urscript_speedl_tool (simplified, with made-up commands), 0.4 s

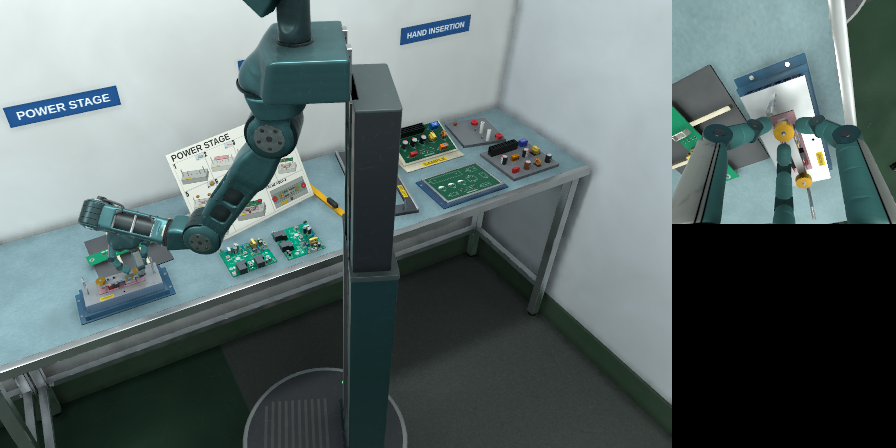R -547 1060 1145, 0 100 0, -38 0 -93, 32, tips 0 -25 153, 21 12 152, -21 12 152. Base. Camera 1145, 0 62 78, 100 1 0

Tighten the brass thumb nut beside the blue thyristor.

speedl(in_tool([0.001, 0.001, -0.002, 0.00, 0.00, -0.78]), a=5)
rq_move(200)
set_thumb([0.000, 0.010, -0.001])
set_index([-0.006, -0.003, 0.002])
set_middle([0.007, -0.002, 0.000])
set_base([0.000, 0.000, 0.000])
